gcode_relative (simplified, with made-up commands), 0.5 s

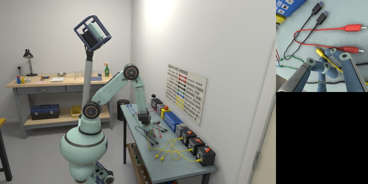R 438 48 19, 41 42 -81, -56 -58 -59, 26, tips 0 28 102, 15 8 147, -15 8 146. Base. Camera -16 -1162 795, 25 92 -32, 97 -25 3

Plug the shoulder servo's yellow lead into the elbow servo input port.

G91 G1 X-0.7 Y0.3 Z-3.5 A0.0 B0.0 C0.0 S30.4
M100 (index) -0.8 6.5 1.1
M100 (middle) -1.1 5.8 2.2
